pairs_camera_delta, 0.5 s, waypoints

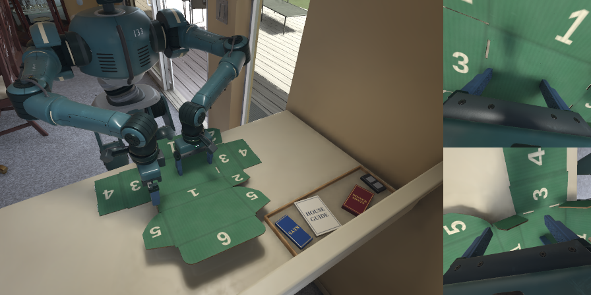R -199 100 723, -10 67 74, -42 -70 58, 110. L -90 61 879, -3 75 66, -86 32 -40, 100. Base. Camera 646, 3 -75 -66

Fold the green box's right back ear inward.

R: position x=-16 y=-35 z=+18 rotation rx=+7.9 ry=-2.3 rz=+2.9 | L: position x=-1 y=+14 z=+12 rotation rx=+0.3 ry=-0.1 rz=+0.1 grip=+1 | base forward=+0 left=+0 turn_left=+0.0
